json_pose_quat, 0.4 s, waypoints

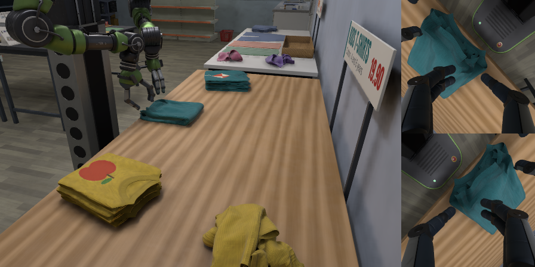R 188 -62 74, 29 26 -92, 56 73 38, 46, tips 0 -32 146, 12 31 147, -12 31 147. L 188 92 74, 29 -26 -92, -56 74 -38, 46, tips 0 32 145, 12 -31 147, -12 -31 146. Base. Camera 727 -1086 504, -25 86 -45, 96 28 0
{"right": {"position": [0.188, -0.062, 0.074], "rotation": [0.096, 0.321, 0.926, 0.172], "gripper": 0.046, "thumb": [0.000, -0.032, 0.146], "index": [0.012, 0.031, 0.147], "middle": [-0.012, 0.031, 0.147]}, "left": {"position": [0.188, 0.092, 0.074], "rotation": [0.096, -0.318, 0.928, -0.172], "gripper": 0.046, "thumb": [0.000, 0.032, 0.145], "index": [0.012, -0.031, 0.147], "middle": [-0.012, -0.031, 0.146]}, "base": [0.000, 0.000, 0.000]}

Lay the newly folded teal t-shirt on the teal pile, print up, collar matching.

{"right": {"rotation": [0.095, 0.321, 0.927, 0.170], "gripper": 0.048, "thumb": [0.000, -0.034, 0.146], "index": [0.012, 0.033, 0.147], "middle": [-0.012, 0.034, 0.147]}, "left": {"position": [0.189, 0.092, 0.074], "rotation": [0.094, -0.316, 0.929, -0.170], "gripper": 0.049, "thumb": [0.000, 0.035, 0.145], "index": [0.012, -0.033, 0.147], "middle": [-0.012, -0.034, 0.146]}}
